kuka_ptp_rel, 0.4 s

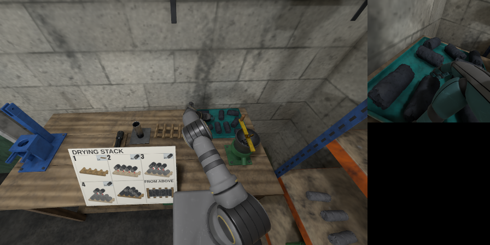R joints -24 74 -26 61 -31 41 145, 662 -20 29, 49 -3 -87, -6 -100 0, 81, tips 11 -17 100, 18 91 102, 4 92 103. Torso joints 573. Base. Head -3 50. Camera 17 155 761, 64 -3 -77, -5 -100 0

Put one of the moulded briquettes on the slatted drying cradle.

GRIP(66.0)
SET_thumb({thumb_x 0.7, thumb_y 7.0, thumb_z 1.5})
SET_index({index_x 0.1, index_y -14.0, index_z 1.6})
SET_middle({middle_x 0.1, middle_y -12.3, middle_z 0.7})
